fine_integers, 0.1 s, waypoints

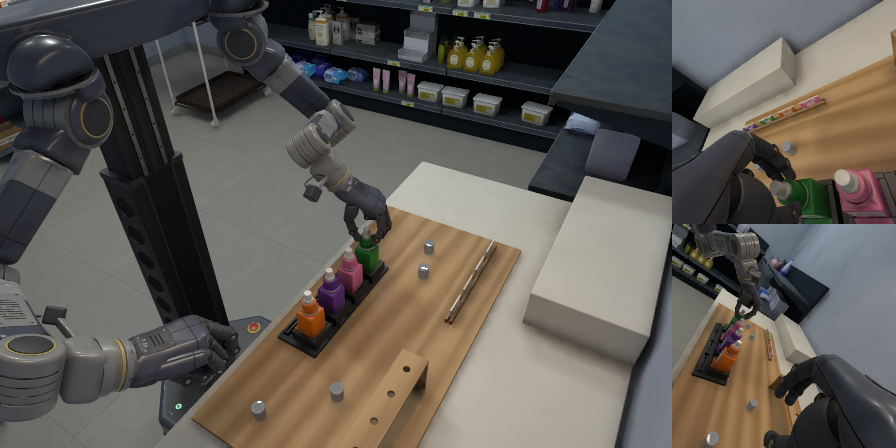R 465 -347 231, 12 32 -94, 32 88 34, 36, tips 15 22 124, 24 72 125, 6 72 125, -10 40 66, -22 40 59. L 448 110 121, 0 1 -100, -92 -38 0, 21, tips 15 -28 124, 24 -63 125, 6 -64 125, -10 -40 65, -21 -39 59. Base. Camera 859 -578 803, -45 63 -63, 84 55 -5
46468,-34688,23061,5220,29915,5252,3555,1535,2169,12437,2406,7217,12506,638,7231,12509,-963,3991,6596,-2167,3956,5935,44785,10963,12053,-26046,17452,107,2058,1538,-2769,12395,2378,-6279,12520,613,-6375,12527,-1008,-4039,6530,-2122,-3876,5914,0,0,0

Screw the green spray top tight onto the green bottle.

46525,-34660,23050,5308,29975,5230,3541,1520,2180,12437,2400,7126,12507,635,7236,12506,-965,3983,6595,-2131,3952,5873,44843,10871,12055,-25649,18020,144,415,1794,-5411,11449,2163,-5098,12055,544,-5190,11955,-1004,-4035,6104,-2003,-3931,5489,16,35,-12
